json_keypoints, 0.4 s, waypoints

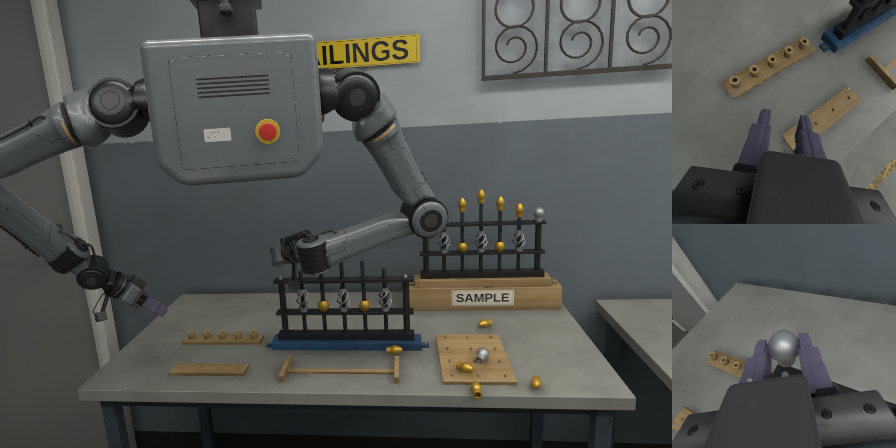R 325 -57 1032, 88 25 -41, 27 -96 0, 33. L 277 290 938, 37 -61 -70, -86 -52 0, 29. Base. Camera -1088 -66 1468, 97 -11 -24, -12 -99 -6
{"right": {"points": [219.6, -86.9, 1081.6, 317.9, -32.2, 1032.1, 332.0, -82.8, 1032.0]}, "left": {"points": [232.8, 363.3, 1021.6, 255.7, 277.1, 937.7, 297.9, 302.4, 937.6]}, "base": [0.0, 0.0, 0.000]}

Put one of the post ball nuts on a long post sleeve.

{"right": {"points": [205.3, -82.3, 1071.7, 308.0, -43.0, 1022.6, 313.5, -62.6, 1022.6]}, "left": {"points": [233.0, 363.1, 1021.7, 256.0, 276.8, 937.9, 298.2, 302.1, 937.7]}, "base": [-0.1, 0.0, 0.000]}
